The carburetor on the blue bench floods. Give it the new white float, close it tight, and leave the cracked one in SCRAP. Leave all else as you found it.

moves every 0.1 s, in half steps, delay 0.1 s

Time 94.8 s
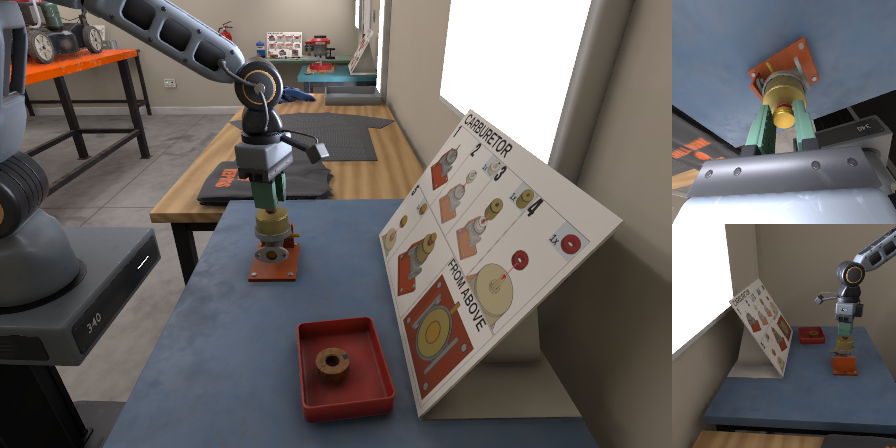C529 R472576406500600500452500412025e399486390

R500504500502612500500
R500504500502612500500
R500504500502612498500
R500504500502612498500
R500504500502612498500
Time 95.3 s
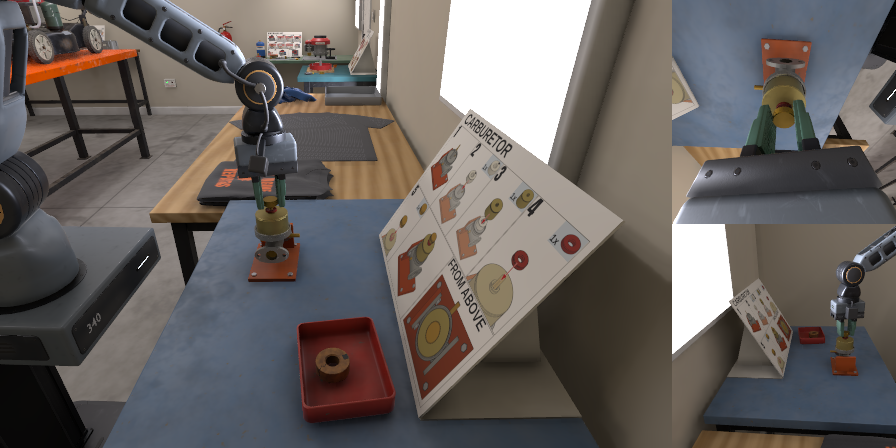C529 R472576406500600499400500494025e399486390

R500504500502612498500
R500504500502614498500
R500504502502614500500
R500502500502612500500
R500502500502612500500
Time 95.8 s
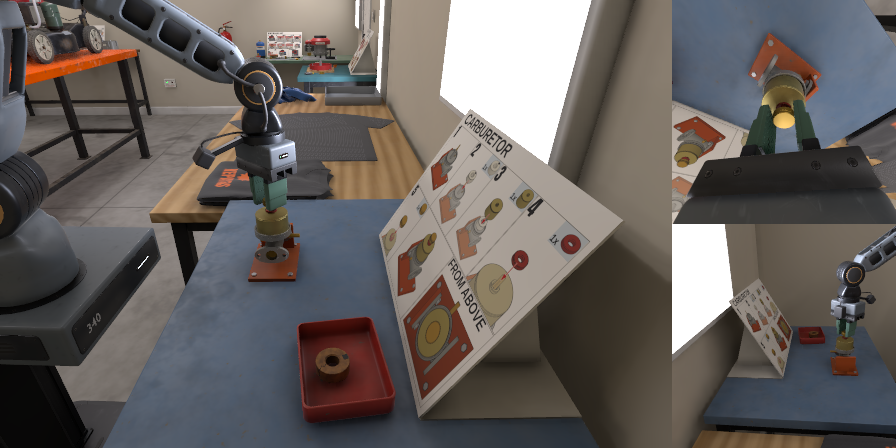C529 R472576406500600500443500582025e399486390

R500502500502612500500
R500502500502612500500
R500502500502612498500
R500502500502612498500
R500502500502612498500
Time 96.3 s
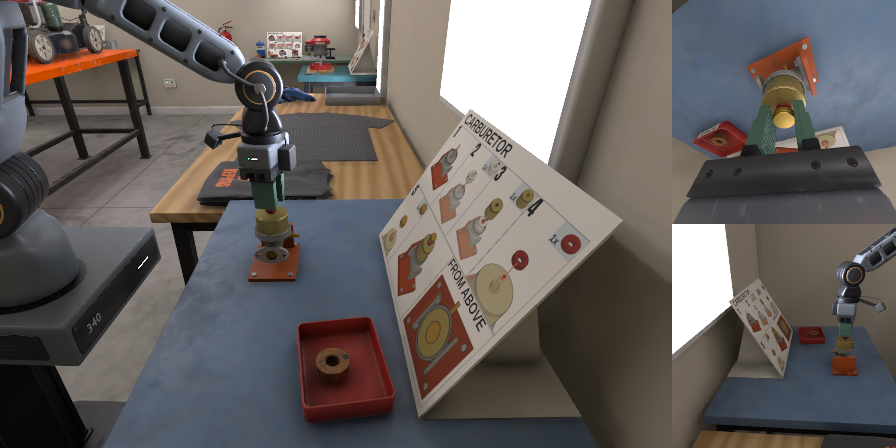C529 R472576406500600499540501592025e399486390

R500502500504610500500
R500502500504610498500
R500502500502612498500
R500502500502612498500
R500502500502610498500
